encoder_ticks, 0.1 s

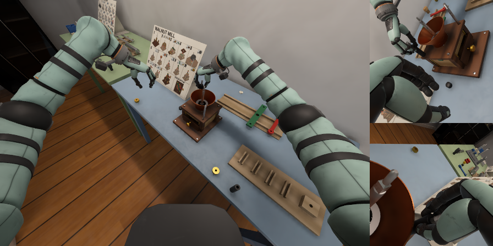R joints 77 33 -36 65 101 -87 0, 651 -77 153, 3 2 -100, 49 87 3, 10, tips 13 28 104, 18 50 105, 3 51 105. L joints 77 49 -37 73 130 -102 -12, 595 162 201, 0 0 -100, -17 98 0, 27, tips 13 -20 105, 17 -59 106, 3 -59 105. Torso joints 202. Base. Head 0 43. Camera 168 0 514, 60 0 -80, 0 -100 0
2925,2423,1641,2791,3197,1059,2053,10,13,28,104,18,50,105,3,51,105,2927,2604,1623,2880,3526,888,1917,27,13,-20,105,17,-59,106,3,-59,105,202,0,0,2048,2048,2537

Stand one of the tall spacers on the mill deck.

2924,2423,1641,2790,3197,1059,2052,13,13,26,104,18,52,105,3,52,105,2928,2604,1623,2879,3526,888,1917,27,13,-20,104,17,-59,106,3,-59,105,202,0,0,2048,2048,2536
